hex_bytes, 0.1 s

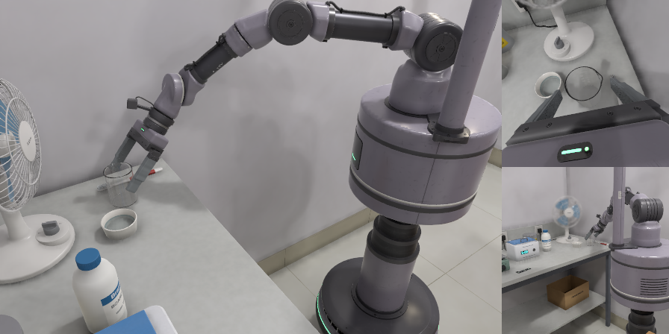R -329 562 831, -55 73 -41, -59 0 81, 110. Camera 1433, 0 54 84, 100 1 0

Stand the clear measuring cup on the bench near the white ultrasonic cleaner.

7FB7FF8698058027F5000
